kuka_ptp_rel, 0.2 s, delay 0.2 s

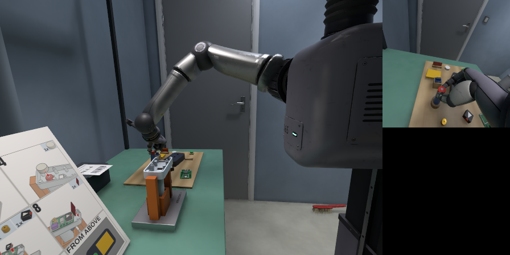R joints 119 27 19 89 87 70 3, 539 -341 76, 43 -25 -87, -50 -86 0, 4, tips 13 29 104, 13 54 105, 6 37 54, -9 34 49. Torso joints 808. Base. Camera 260 361 329, 15 -97 -21, -99 -15 -4

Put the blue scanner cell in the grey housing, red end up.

PTP_REL {A1 6.24, A2 0.82, A3 0.38, A4 2.74, A5 1.83, A6 2.94, A7 -3.27}
GRIP(0.0)
